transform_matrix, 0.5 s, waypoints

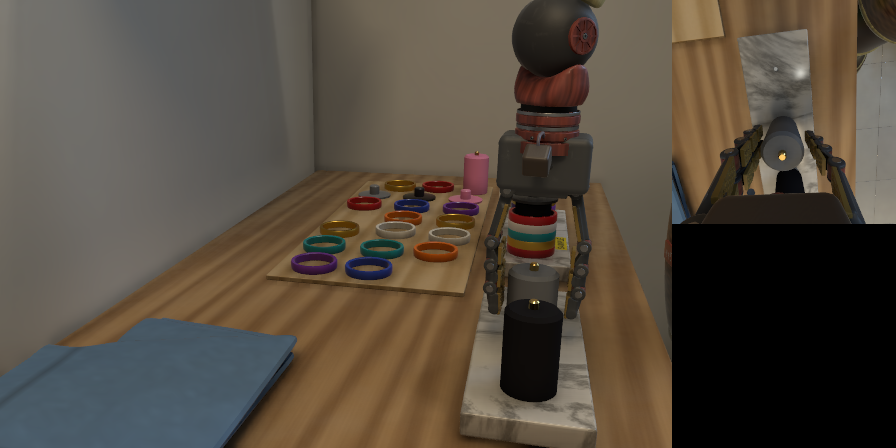R 421 285 83, 1 0 -100, -99 16 -1, 66. Base. Camera 506 1030 372, 17 -95 -27, -98 -18 -1
matrix: -0.158 -0.987 0.007 0.421 -0.987 0.158 0.004 0.285 -0.005 -0.006 -1.000 0.083; gripper: 0.066
base: 0.000 0.000 0.000

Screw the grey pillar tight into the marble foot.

matrix: 0.658 -0.753 0.000 0.421 -0.753 -0.658 0.006 0.285 -0.004 -0.004 -1.000 0.084
